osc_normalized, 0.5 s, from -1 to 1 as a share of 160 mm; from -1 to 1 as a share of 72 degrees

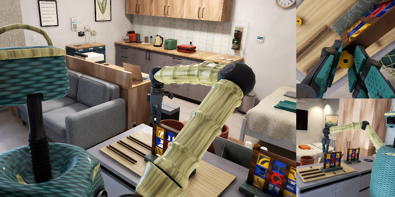R 756 -204 256, -1 0 -100, -100 2 1, 21. Base. Camera -429 -320 821, 93 12 -36, 15 -99 4

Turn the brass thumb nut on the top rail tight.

[-0.002, -0.001, 0.002, -0.003, 0.002, -0.003, 0.38, 0.000, 0.000, 0.000]
